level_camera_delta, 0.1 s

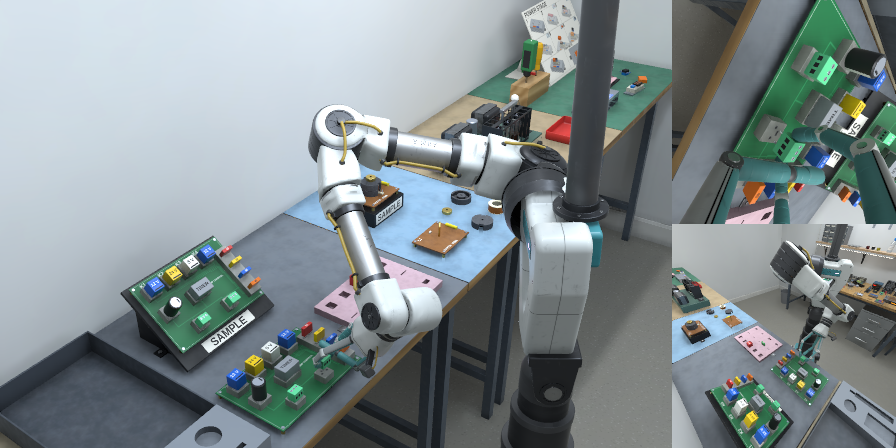R -36 1054 1210, -54 74 40, -59 -67 44, 36, tips 0 37 174, 18 6 203, -17 6 203. Base. Camera 1118, -1 52 86, 100 2 0

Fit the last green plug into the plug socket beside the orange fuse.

R500511501499499500485t500500500i487498497m513499497 B500500500
